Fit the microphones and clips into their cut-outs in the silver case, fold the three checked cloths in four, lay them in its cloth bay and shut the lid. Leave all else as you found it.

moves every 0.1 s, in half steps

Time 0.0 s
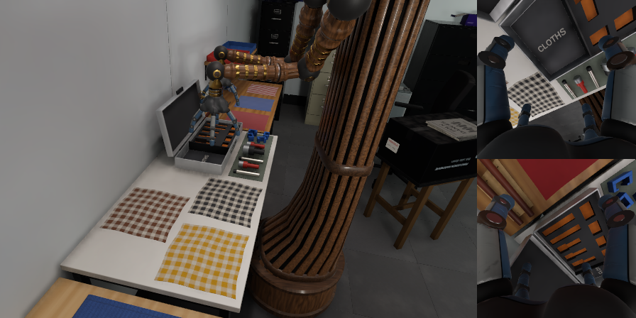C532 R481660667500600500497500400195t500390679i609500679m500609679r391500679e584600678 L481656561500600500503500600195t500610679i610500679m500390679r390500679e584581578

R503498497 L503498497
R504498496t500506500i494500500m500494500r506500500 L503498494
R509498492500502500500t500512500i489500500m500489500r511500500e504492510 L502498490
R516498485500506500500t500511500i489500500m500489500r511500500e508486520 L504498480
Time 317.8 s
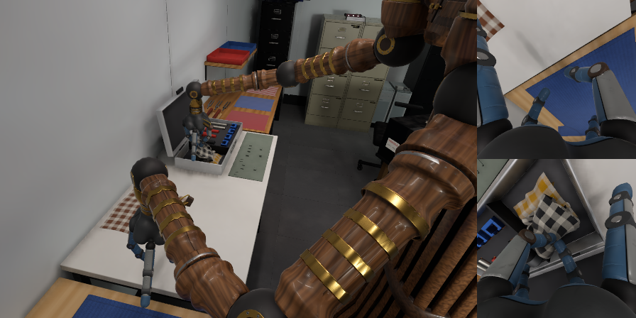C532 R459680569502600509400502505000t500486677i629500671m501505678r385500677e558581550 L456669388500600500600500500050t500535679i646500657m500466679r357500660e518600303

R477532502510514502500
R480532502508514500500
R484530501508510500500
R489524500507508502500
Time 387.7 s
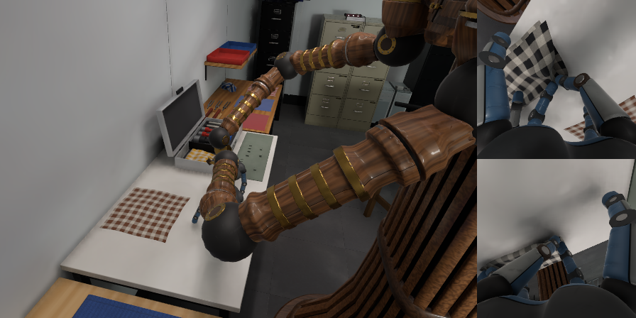C532 R508697497528596503595472511000t500497681i615500677m498515683r385500677e555573552 L498698449501600500479500402000t500510678i616500677m500491678r385500677e505600349

R452500507501500499500 L452500507
R452500507503500497500 L452500507
R454500507 L454500507
R459498508501498499500e468502472 L459500508
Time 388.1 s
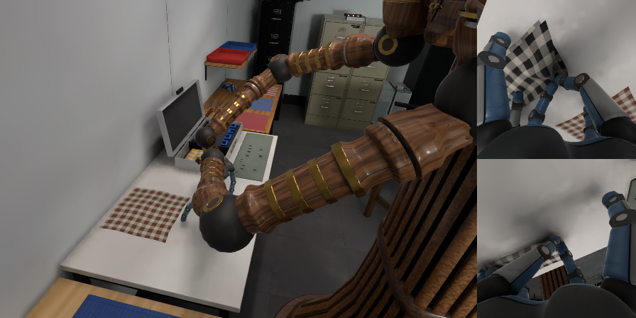C532 R497698499530595503595470510000t500497681i615500677m498515683r385500677e549574546 L487699452501600500479500402000t500510678i616500677m500491678r385500677e504599353

R467500506e471502472 L467500506e491488522
R474498502500500500500 L476498503
R484498501 L484498501
R494498500
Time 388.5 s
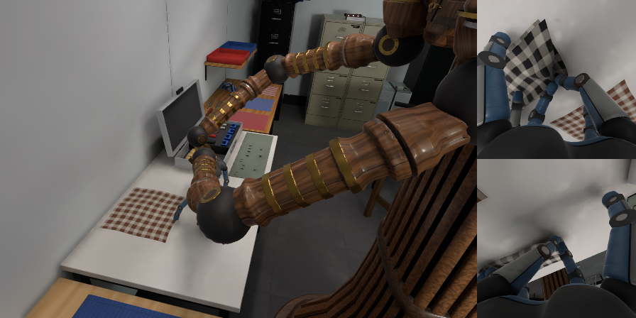C532 R491698500531595503594469511000t500497681i615500677m498515683r385500677e545574543 L481699453501600500479500402000t500510678i616500677m500491678r385500677e502597355

L500498497
hold
hold
hold
Ri501500500r499500500 L500500494t500482488
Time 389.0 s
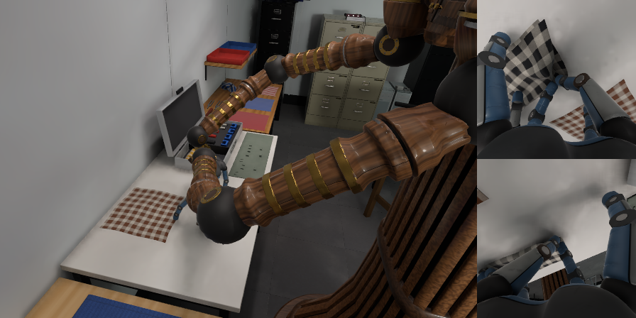C532 R491698500531595503595469511000t500497681i615500677m498515683r385500677e545574543 L481699453501600500479500402000t500510678i616500677m500491678r385500677e502597355

Rt500515491i509500496m502471480r492500496 L499500493t500490492i508500496m500517487r492500496
Rt500497497i520500489m502490491r483500491 L497500491t500505498i517500491m500497497r481500490
Rt500485499i523500486m502504495r478500486 L499500490t500516501i522500487m500483501r478500487
Rt500481499i519500487m503506496r480500486 L499500490t500518502i519500488m500480502r482500488
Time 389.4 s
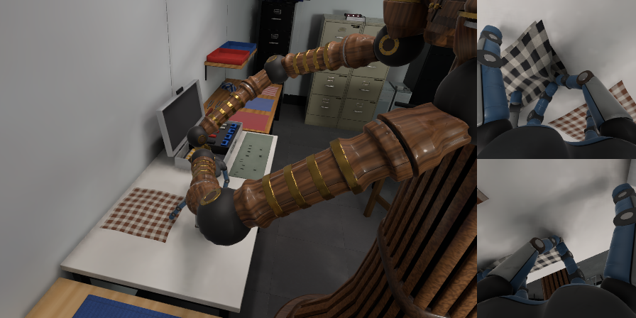C532 R491698500531595503595469511001t500493679i632500668m498513679r370500669e545574543 L480699452501600500479500402007t500515677i631500670m500488675r368500669e502597354

Rt500480501i514500490m502509499r485500488 L499500490i514500489r489500491
R499498499t500493499m501506501r491500493 L497500491t500505501i509500492m500492502r491500492
R494498500t500500499m500502501 L497500491i505500496m500498501
R492498500 L499500490t500499500
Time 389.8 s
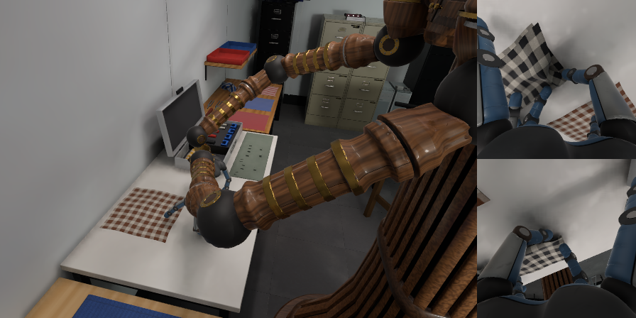C532 R490698501531595503595469511025t500477679i646500658m500521678r354500658e545574542 L480700450501600500479500402037t500529679i642500661m500472679r356500659e502597353

R489496500t500502500 L499500490i505500496
R489492500 Li502500498
R489490500
R494492500 Li501500499
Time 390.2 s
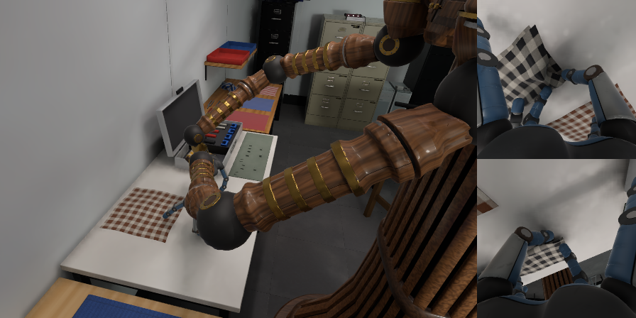C532 R487697501531595503595469511023t500479679i646500658m500521679r354500658e544574541 L479700449501600500479500402036t500528679i644500659m500472679r354500658e503597352

hold
R501498499 Li503500497
hold
Rt500497500m500503500 L500496497t500503500m500497500
R502494496t500493500m500507500 L502490496t500504500m500496500
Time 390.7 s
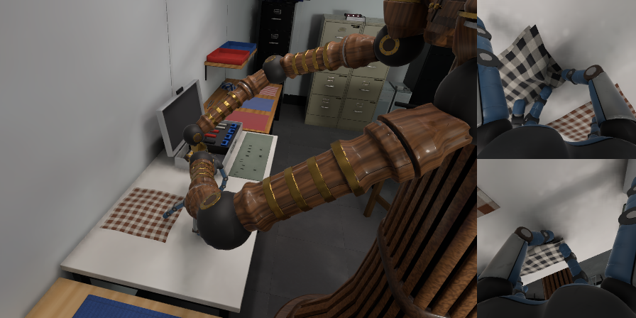C532 R487697501531595503595469511023t500479679i646500658m500522679r354500658e544574541 L479700449501600500479500402037t500528679i644500660m500472679r354500658e503597352

R503492497 L502480496
R501488499 L500466494
R501484499 L498456489
R501478499 L494452473e485478475
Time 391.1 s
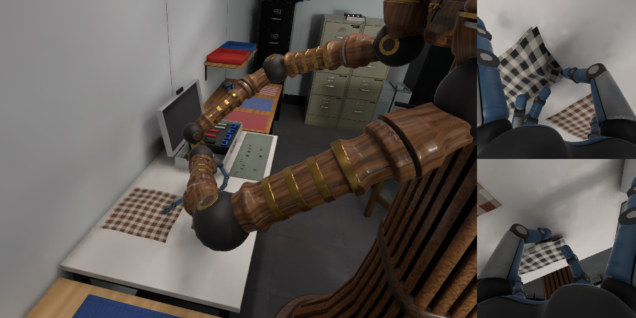C532 R487695501531595504595469511036t500472679i646500658m500528679r354500658e544573542 L479693448500600500479500402044t500532679i643500660m500468679r354500658e501595349

R502476496501502499500 L490452457
R503476494501506499500 L486460444
R503478492501512501500e497490503 L485470437499498499500
R505478490503524503500e501490507 L484474436499486499500
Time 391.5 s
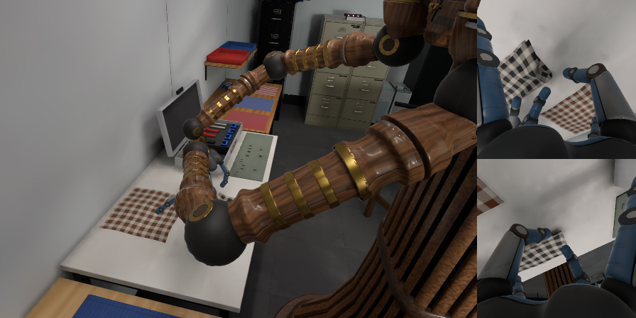C532 R487690500530595503595469506036t500472679i646500658m500528679r354500658e544570544 L476684437500600500480501402044t500532679i643500660m500468679r354500657e499591337

R506480489504532504500 L484474436500474500500
R509482486504534504500 L484474436500468500500
R511484482506534503500 L484474436499468499500e509494454
R509488481506534503500 L482476437499468499500e507492455
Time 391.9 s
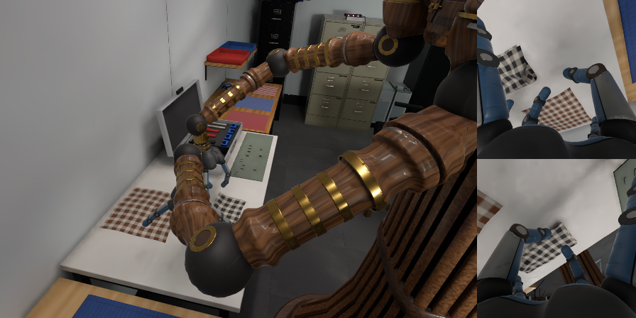C532 R489686497528596499594473480036t500472679i646500658m500528679r354500658e547569547 L472679423500600501502501400044t500532679i643500660m500468679r354500657e502591324

R509492481504534504500 L481478436499468501500
R511494479504534504500 L480480434499468501500
R511492479506534503500e507502504 L478480436499468499500
R511494479506534503500e504502502 L478482436499468499500
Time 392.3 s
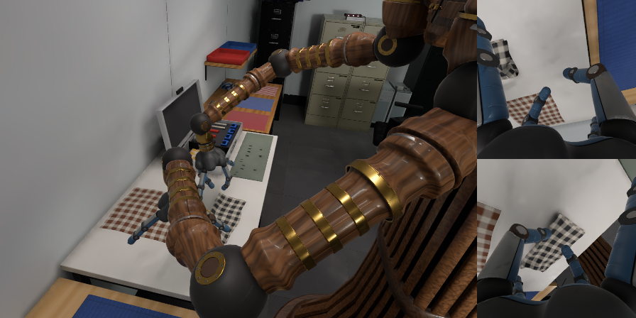C532 R490685493524597496586477455036t500472679i646500658m500528679r354500658e550569549 L467674409500600500527500404044t500532679i643500660m500468679r354500657e506591313

R509496478505534506500e507506502 L478484436500468500500
R509498478505534506500e507508502 L478484436500468500500
R511500479504534504500 L480484437500468500500
R511500479504534504500 L484486444499472501500
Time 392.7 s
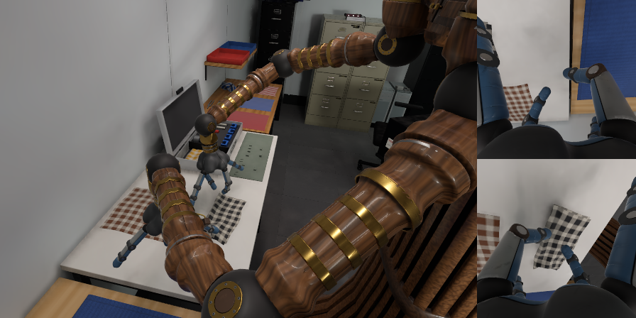C532 R492685488519598494571482432036t500472679i646500658m500528679r354500658e553571551 L461671395500600501550501414044t500532679i643500660m500468679r354500657e511591303

R509500478504534504500 L485488454497478500500
R509500478504534504500 L488490467499484499500
R509502481504534504500 L494494479500490500500e500494492
R509502481504534504500 L498496489499494501500
